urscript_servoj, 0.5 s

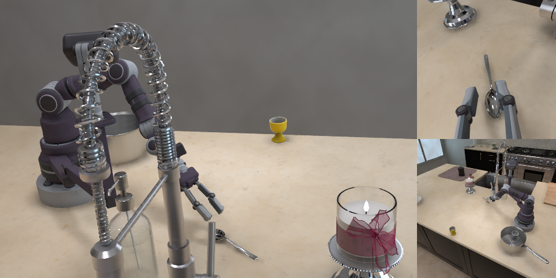R joints 37 66 -25 92 10 -24 -141, 192 -395 66, 20 -82 -53, -97 -24 -1, 24. Camera -255 -1300 671, 41 82 -40, 87 -48 -9
servoj([0.6495, 1.1464, -0.4423, 1.5974, 0.1725, -0.4185, -2.4631])
rq_move(188)

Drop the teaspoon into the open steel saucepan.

servoj([0.7037, 1.2673, -0.4424, 1.4258, 0.1546, -0.3782, -2.4668])
rq_move(200)
